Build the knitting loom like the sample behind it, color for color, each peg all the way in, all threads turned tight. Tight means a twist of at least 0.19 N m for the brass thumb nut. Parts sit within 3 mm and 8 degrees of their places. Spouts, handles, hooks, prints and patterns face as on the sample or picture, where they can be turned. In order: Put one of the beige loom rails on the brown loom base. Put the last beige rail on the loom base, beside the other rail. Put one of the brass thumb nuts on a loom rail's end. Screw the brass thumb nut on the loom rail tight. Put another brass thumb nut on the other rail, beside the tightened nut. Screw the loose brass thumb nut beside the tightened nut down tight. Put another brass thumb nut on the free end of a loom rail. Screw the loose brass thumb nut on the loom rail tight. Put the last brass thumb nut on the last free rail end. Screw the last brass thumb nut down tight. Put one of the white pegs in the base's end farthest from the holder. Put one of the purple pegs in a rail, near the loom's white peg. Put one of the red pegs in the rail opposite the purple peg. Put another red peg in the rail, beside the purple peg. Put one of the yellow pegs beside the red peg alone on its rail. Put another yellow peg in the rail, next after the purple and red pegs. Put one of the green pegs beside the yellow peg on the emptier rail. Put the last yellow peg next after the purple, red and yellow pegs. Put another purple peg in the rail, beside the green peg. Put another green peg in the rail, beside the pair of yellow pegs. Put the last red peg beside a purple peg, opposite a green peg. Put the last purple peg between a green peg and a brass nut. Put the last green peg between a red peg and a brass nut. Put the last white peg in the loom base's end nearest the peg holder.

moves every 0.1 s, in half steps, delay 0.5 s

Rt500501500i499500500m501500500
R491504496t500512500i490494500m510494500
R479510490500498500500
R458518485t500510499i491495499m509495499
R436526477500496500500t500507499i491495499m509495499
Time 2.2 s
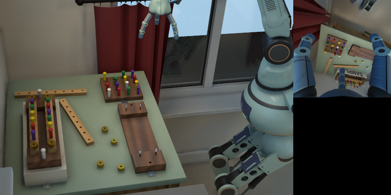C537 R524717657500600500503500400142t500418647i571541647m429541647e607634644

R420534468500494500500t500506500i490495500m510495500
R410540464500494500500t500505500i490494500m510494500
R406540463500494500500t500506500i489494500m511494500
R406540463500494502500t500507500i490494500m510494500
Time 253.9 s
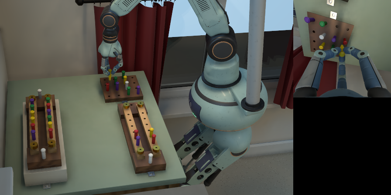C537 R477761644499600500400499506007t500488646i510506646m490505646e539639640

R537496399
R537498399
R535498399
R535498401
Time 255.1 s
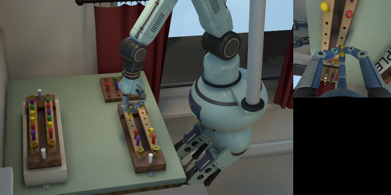C537 R499760581499600500400499506007t500488646i510506646m490505646e547638619

R500504500
hold
hold
R498510500
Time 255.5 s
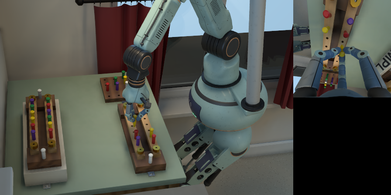C537 R503761569500600500400500506007t500488646i510506646m490505646e547639615

R498518500
R498522500
R498518500
R498514500
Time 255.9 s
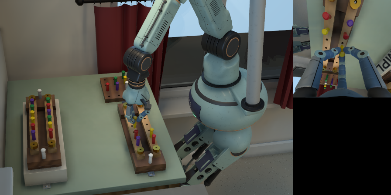C537 R503762569500600499400500506007t500488646i510506646m490505646e547640614

R500512502
Ri485491490m516492490
R500502500
hold
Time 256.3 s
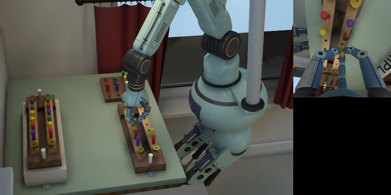C537 R503764569500600499400500506007t500488646i510506646m490505646e545641613

hold
R500504500
R500508500
R500510500
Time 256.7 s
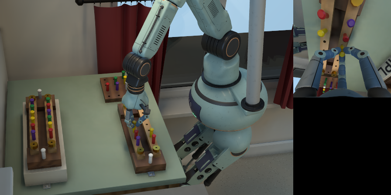C537 R502767569500600499400500506007t500489646i510506646m490505646e544642612

R500512500
R500514500
R500514500
R500518500
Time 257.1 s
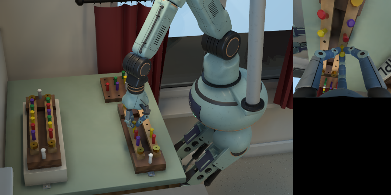C537 R502767569500600499400500506007t500489646i510506646m491506646e544642612

R500520502
R500520502
R500518500
R500516500
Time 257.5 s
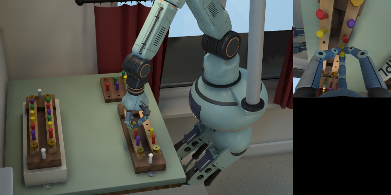C537 R502768569500600499400500506007t500489646i510506646m491506646e543643612

hold
R500514500
Ri485491491m514491491
Ri484491490
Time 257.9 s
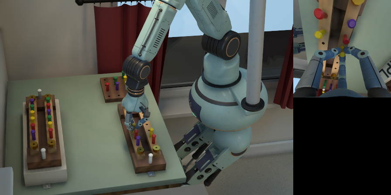C537 R502770569500600499400500506007t500489646i510506646m491506646e542643611

R500512500t500506497i491495496m508495496
R500506500t500501500i500500501m501500500
R500504500t500498500i502501500m498501500
R500504500t500496500i503502500m497502500
R500494500t500493500i506503499m494504500
R500480500t500493500i506504500m493504500
R498466512i504503500m495502500
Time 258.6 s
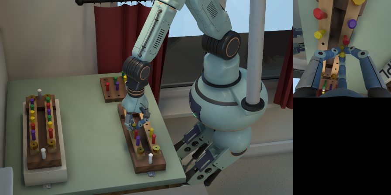C537 R502771569500600499400500506007t500489646i510506646m491506646e542644611

R495458534500502500500
R490464562500504500500
R489482586500504500500m499500501
R487498598502504500500
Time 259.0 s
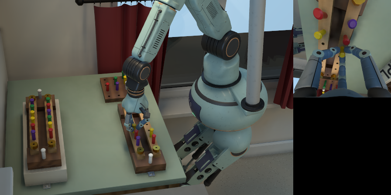C537 R502770569500600499400500506015t500484646i514508646m487508646e542643611

R487504600502506500500
R487506602502506500500
R487506604502506500500
R487506602
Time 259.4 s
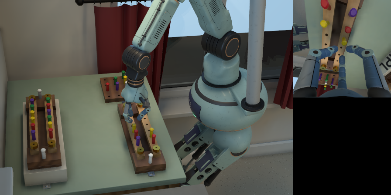C537 R501763576500600499400500507025t500479646i518510646m483510646e546639617

R487506600502504500500
R485506603502506500500
R485506603502506500500
R487506602502506500500
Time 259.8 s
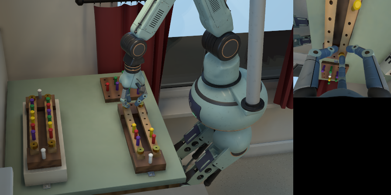C537 R499763598500600499401500511026t500479646i518510646m482510647e549636626

R487506602502506500500
R485506603
R485506603502504500500
R487506600502506500500
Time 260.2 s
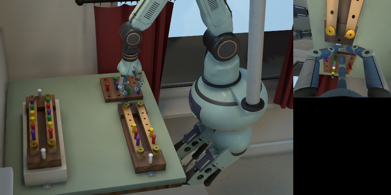C537 R496764620500600499401500515026t500479646i518510646m482510647e549635633

R487506596502506500500
R489508584502504500500
R490512566
R493514544502502502500
